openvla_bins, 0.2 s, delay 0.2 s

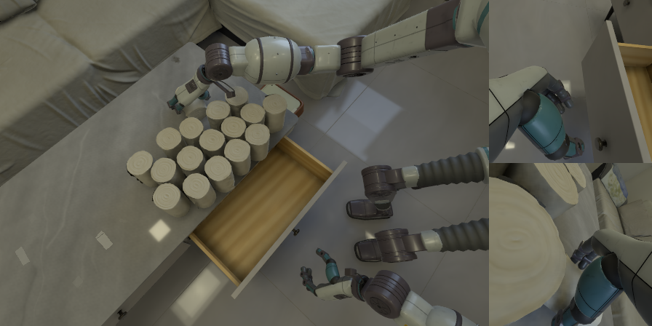R -204 -233 983, -14 5 99, -89 42 -14, 100, tips 22 -2 153, 30 119 154, 6 118 154. L 230 334 844, -22 -35 91, 50 -84 -21, 60, tips 21 -17 153, 30 -98 154, 6 -98 154. Camera 1317, -4 -38 -92

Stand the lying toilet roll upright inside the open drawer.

128 128 128 128 128 128 181 128 123 128 128 129 128 128 128 128 128 128 128 128 128 128 129 128 128 128 128 128 128 128 128 128
